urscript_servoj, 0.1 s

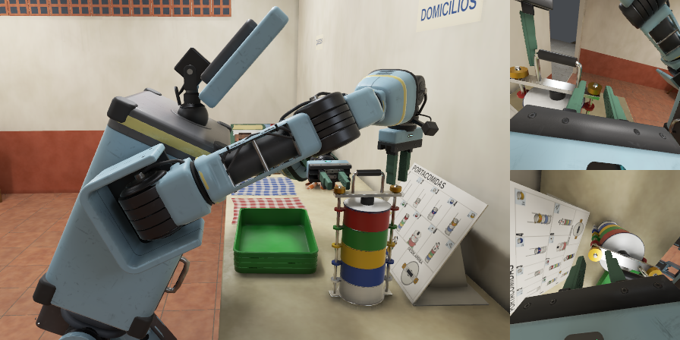R joints 141 -1 -105 47 119 -96 103, 596 -16 316, 0 0 -100, -84 -54 0, 36. L joints 90 45 -62 114 131 -33 -53, 458 6 295, 0 -100 -9, -100 0 0, 34. Torso joints 412. Base. Camera 189 -928 580, 7 97 -25, 100 -7 0
servoj([2.4586, -0.0195, -1.8323, 0.8129, 2.0685, -1.6829, 1.8018]) # right
rq_move(171) # right
servoj([1.5651, 0.7776, -1.0883, 1.9902, 2.2940, -0.5802, -0.9267]) # left
rq_move(177) # left
set_torso([0.412])
set_base([0.000, 0.000, 0.0000])

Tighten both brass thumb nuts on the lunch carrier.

servoj([2.4795, -0.0475, -1.8067, 0.7394, 2.0635, -1.7434, 1.7046]) # right
servoj([1.5374, 0.7995, -1.0472, 1.9729, 2.3249, -0.6281, -0.9601]) # left
